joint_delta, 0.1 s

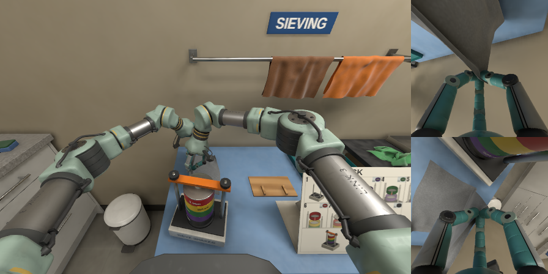R joints 95 6 -103 66 -90 85 119, 544 61 950, -15 27 -95, -1 96 27, 0, tips 0 -10 144, 5 4 143, -6 5 143. L joints 81 21 -79 62 -116 57 117, 748 53 972, 52 -45 -73, 11 88 -47, 0, tips 0 10 145, 5 -4 145, -5 -3 144. Torso joints 371. Base. Head 0 36. Camera 116 1 1421, 81 0 -59, 0 -100 0

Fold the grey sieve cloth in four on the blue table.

R507463523455520511489499t500510494i489493492m512492492 L529542494525510532475500t500490495i487508491m512507493 B500500500 E500499
